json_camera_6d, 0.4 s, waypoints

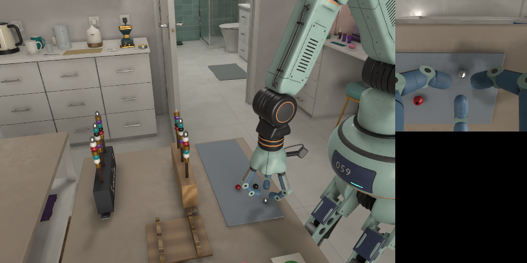R 177 163 800, 3 88 48, -31 46 -83, 26, tips 0 -21 132, 18 11 132, -18 10 133. Base. Camera 562, -3 -88 -48
{"arm": {"position": [0.177, 0.163, 0.800], "rotation": [0.951, 0.126, -0.282, -0.308, 0.464, -0.831], "gripper": 0.026, "thumb": [0.000, -0.021, 0.132], "index": [0.018, 0.011, 0.132], "middle": [-0.018, 0.010, 0.133]}, "base": [0.000, 0.000, 0.000]}

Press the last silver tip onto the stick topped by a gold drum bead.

{"arm": {"position": [0.179, 0.169, 0.803], "rotation": [0.951, 0.124, -0.283, -0.307, 0.462, -0.832], "gripper": 0.026, "thumb": [0.000, -0.021, 0.132], "index": [0.019, 0.010, 0.132], "middle": [-0.018, 0.011, 0.132]}, "base": [0.000, 0.000, 0.000]}
